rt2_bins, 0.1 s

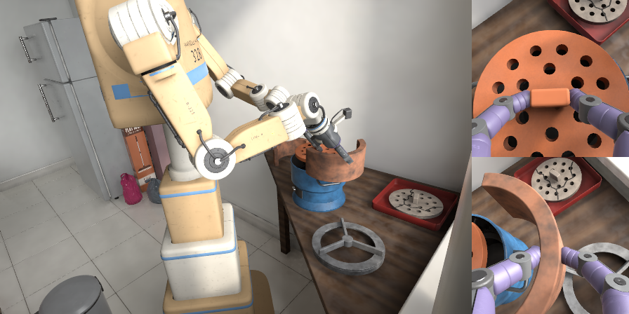R 490 -125 269, 58 23 -78, 11 -97 -21, 11, tips 0 -14 145, 0 14 146. L 466 76 217, 58 2 -81, 3 -100 -1, 29, tips 0 23 145, 0 -23 146. Base. Camera 176 -908 682, -1 90 -43, 99 -5 -11

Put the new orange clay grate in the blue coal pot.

0 128 128 128 128 128 128 255 128 128 128 128 128 128 128 128 127 128 128 128 227 128 128 128 128 128 128 128 128 128
